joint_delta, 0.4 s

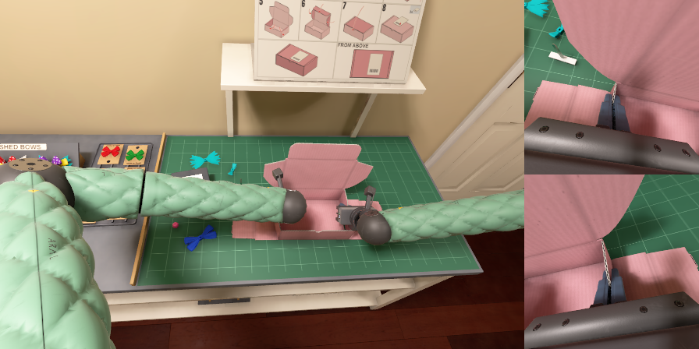R joints 68 42 -113 116 7 -71 105, 676 -134 31, 70 -1 -71, -1 -100 0, 2. L joints 70 39 -108 115 22 -70 97, 696 95 56, 59 -1 -81, -1 -100 0, 2. Torso joints 790. Base. Camera 249 223 796, 59 -9 -80, -5 -100 7

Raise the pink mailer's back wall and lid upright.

R498500499500492502503498 L498498499496501499497526 B500500500
